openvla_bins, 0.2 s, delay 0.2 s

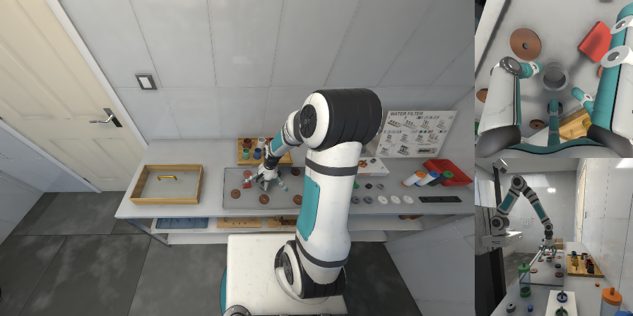R 155 131 876, 0 64 77, 19 -76 62, 69, tips 0 -42 146, 113 -37 129, 25 35 146, -25 34 146, -111 -36 131. Base. Camera 820, 0 -64 -77

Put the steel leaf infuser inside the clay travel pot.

127 133 134 128 128 128 111 128 128 128 128 128 128 128 128 128 128 128 128 128 128 128 128 128 128
